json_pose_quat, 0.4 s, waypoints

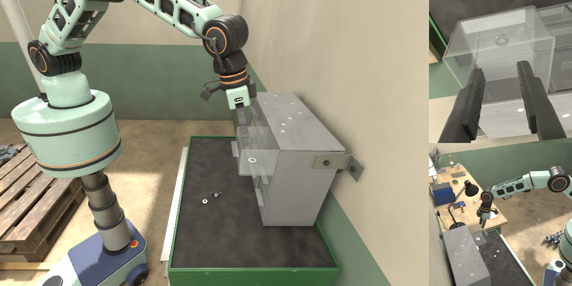R 254 -717 311, 18 -18 -97, 70 71 0, 31. Camera -155 -1002 589, 60 58 -55, 70 -71 2
{"arm": {"position": [0.254, -0.717, 0.311], "rotation": [0.118, 0.377, 0.917, -0.050], "gripper": 0.031}}

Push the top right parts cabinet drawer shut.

{"arm": {"position": [0.236, -0.699, 0.273], "rotation": [0.181, 0.373, 0.907, -0.076]}}
